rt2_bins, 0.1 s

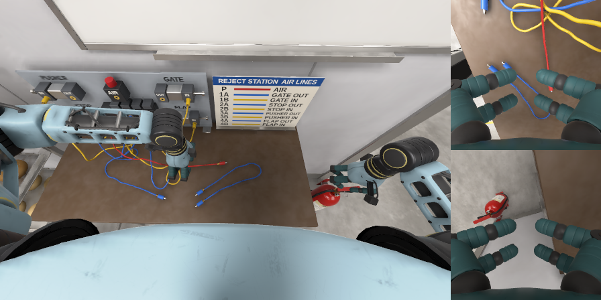R 288 -387 131, 0 0 -100, 29 96 0, 20, tips 19 -18 109, 19 18 109, -19 18 109, -19 -18 109. L 335 140 150, 2 3 -100, 99 -10 1, 20, tips 19 18 109, 19 -18 109, -19 -18 109, -19 18 109. Base. Head 1 62. Camera 117 0 675, 47 1 -88, 2 -100 0

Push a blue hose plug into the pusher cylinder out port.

0 128 128 128 128 128 128 208 128 128 128 128 128 128 128 128 128 128 128 128 118 142 114 126 129 121 210 128 128 128 128 128 128 128 128 128 128 128 128 128 128 128 128 128
